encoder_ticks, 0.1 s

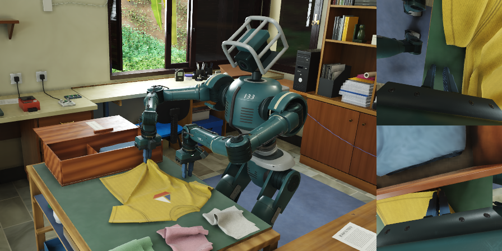R joints 81 45 -90 102 79 -92 -31, 457 -218 62, -1 -13 -99, -100 1 1, 4. L joints 76 9 -95 103 75 -81 5, 342 -64 25, 0 -9 -100, 100 -1 0, 19. Torso joints 347. Base. Camera 1235 1148 764, -56 -76 -32, -81 58 3
2969,2557,1027,3211,2944,1002,1691,4,2914,2145,968,3218,2896,1125,2102,19,347,0,0,2048

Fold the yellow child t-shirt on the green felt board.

2978,2554,1037,3216,2948,989,1695,0,2902,2148,958,3215,2880,1141,2100,19,348,0,0,2048
